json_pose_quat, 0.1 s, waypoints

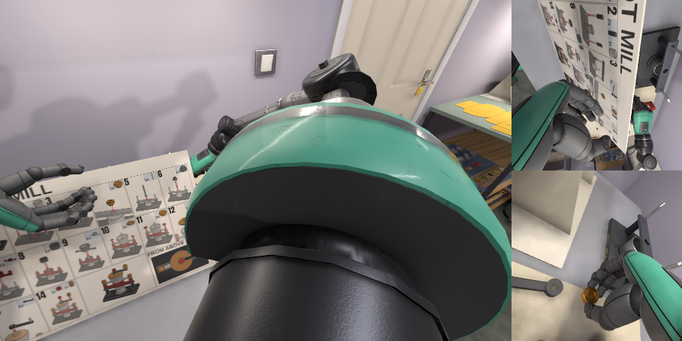R 346 -564 51, 0 0 -100, 83 55 0, 16, tips 15 30 124, 24 63 126, 6 57 125, -10 43 56, -22 42 51. L 419 -286 283, -27 -95 -17, 1 -18 98, 30, tips 15 -24 124, 21 -69 126, 4 -69 125, -12 -70 122, -28 -72 109. Base. Head -73 38. Camera 44 -83 565, 20 -76 -62, -96 -29 4
{"right": {"position": [0.346, -0.564, 0.051], "rotation": [0.002, -0.474, -0.881, 0.001], "gripper": 0.016, "thumb": [0.015, 0.030, 0.124], "index": [0.024, 0.063, 0.126], "middle": [0.006, 0.057, 0.125], "ring": [-0.010, 0.043, 0.056], "little": [-0.022, 0.042, 0.051]}, "left": {"position": [0.419, -0.286, 0.283], "rotation": [0.634, 0.761, -0.084, -0.110], "gripper": 0.030, "thumb": [0.015, -0.024, 0.124], "index": [0.021, -0.069, 0.126], "middle": [0.004, -0.069, 0.125], "ring": [-0.012, -0.070, 0.122], "little": [-0.028, -0.072, 0.109]}, "base": [0.000, 0.000, 0.000], "head": [-1.279, 0.660]}

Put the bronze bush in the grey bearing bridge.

{"right": {"position": [0.373, -0.560, 0.092], "rotation": [0.000, -0.542, -0.840, 0.004], "gripper": 0.002, "thumb": [0.016, 0.042, 0.121], "index": [0.023, 0.056, 0.124], "middle": [0.006, 0.052, 0.122], "ring": [-0.010, 0.042, 0.056], "little": [-0.022, 0.041, 0.051]}, "left": {"position": [0.419, -0.285, 0.284], "rotation": [0.632, 0.762, -0.086, -0.111], "index": [0.021, -0.068, 0.125], "little": [-0.027, -0.072, 0.109]}, "head": [-1.264, 0.664]}
